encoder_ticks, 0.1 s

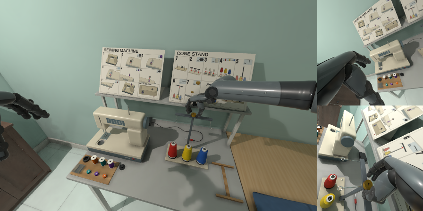R joints 99 75 -104 98 108 -36 -1, 657 -224 322, 0 -1 -100, 79 62 -1, 36, tips 17 20 123, 26 73 125, 6 73 124, -13 40 67. L joints -9 83 58 127 -87 99 -145, 359 300 518, 6 -4 -100, -100 -7 -5, 96, tips 17 13 122, 29 -106 123, 6 -107 125, -18 -107 121. Torso joints 734. Base. Head -3 34. Camera 139 -4 728, 83 -4 -56, -5 -100 0
3178,2897,870,3166,3280,1634,2034,36,17,20,123,26,73,125,6,73,124,-13,40,67,1947,2995,2706,3494,1058,3177,399,96,17,13,122,29,-106,123,6,-107,125,-18,-107,121,734,0,0,2048,2013,2435

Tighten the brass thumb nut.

3027,2854,1095,3032,3430,1461,1657,36,17,21,123,25,74,125,6,73,124,-13,40,67,1947,2994,2705,3493,1057,3177,397,96,17,13,122,29,-106,123,6,-107,125,-18,-107,121,734,0,0,2048,2013,2435
